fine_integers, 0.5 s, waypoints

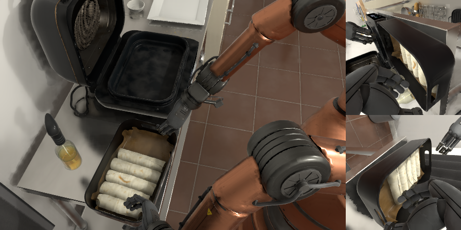R 573 -12 119, 54 -25 -80, 21 96 -17, 36, tips 13 15 104, 18 64 105, 3 64 105, -10 65 102. L 601 291 120, 82 7 -57, -3 100 8, 37, tips 13 -14 104, 18 -64 105, 3 -64 105, -10 -65 102. Camera 444 487 885, 13 -57 -81, -98 -22 0
57273,-1204,11901,1995,25184,-2948,3640,1270,1516,10413,1765,6423,10521,340,6409,10517,-1046,6452,10236,60083,29122,12000,94,21841,1010,3687,1265,-1449,10398,1764,-6421,10487,346,-6371,10490,-1045,-6466,10231

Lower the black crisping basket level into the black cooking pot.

58010,-1704,10363,2012,25202,-2937,2755,1275,2015,10415,1763,5780,10522,342,5762,10518,-1045,5807,10238,60566,28967,10295,10,21870,1153,2803,1265,-1949,10398,1764,-6021,10487,347,-5845,10491,-1044,-5822,10233
